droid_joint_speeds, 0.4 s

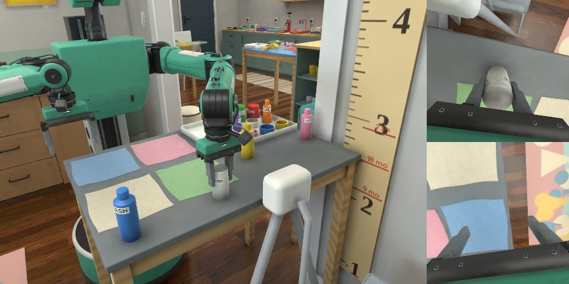R joints 91 54 -80 127 -83 98 -107, 450 -220 131, 0 0 -100, 0 -100 0, 110. L joints 90 9 -91 48 91 -88 39, 776 75 59, 1 -1 -100, 0 -100 1, 45. Torso joints 519. Base. Camera 1374 -317 489, -77 49 -41, 55 83 -5

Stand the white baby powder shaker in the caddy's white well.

[0.00, 0.00, 0.00, 0.00, 0.00, 0.00, 0.00, 0.00, 0.11, -0.01, 0.07, -0.01, 0.02, -0.14, 0.00, 0.68, 0.000, 0.000, 0.000, 0.000]
